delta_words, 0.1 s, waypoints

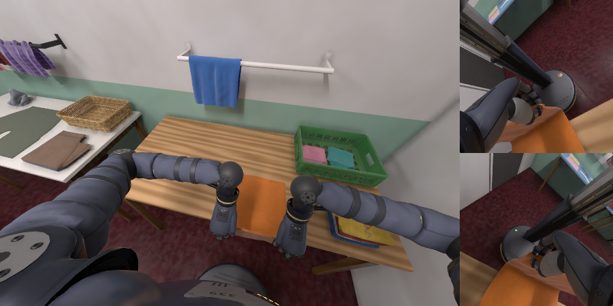R 189 555 116, 5 99 16, -24 17 -96, 1, tips 16 42 123, 21 60 126, 5 56 125, -12 51 121, -28 54 110. L -32 556 169, 4 99 17, 23 -17 96, 3, tips 15 -40 123, 21 -56 124, 4 -59 125, -12 -54 122, -28 -56 109. Base. Head 14 48. Camera 714, 0 74 67, 100 0 0

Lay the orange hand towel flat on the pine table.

R right 6 down 33 away 23 tipaway 0 close 1t501509497i500491497m500497498r500500500l500500500 L right 5 down 32 away 23 tipaway 0 close 3t502491497i500505498m500504498r500500500l500499500 B500500500 E499500
